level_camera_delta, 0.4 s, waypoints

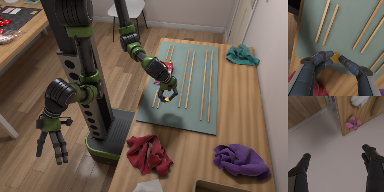R -357 680 339, -2 65 -76, 83 -41 -37, 126, tips 0 -75 146, 12 74 147, -12 74 147. L 96 878 768, 0 100 0, 100 0 8, 13, tips 0 15 145, 12 -14 146, -12 -15 146. Base. Camera 985, -3 74 67, 100 4 0

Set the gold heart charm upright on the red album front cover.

R500500500 L500497674500518500488t500494498i500506498m500506498 B500500500
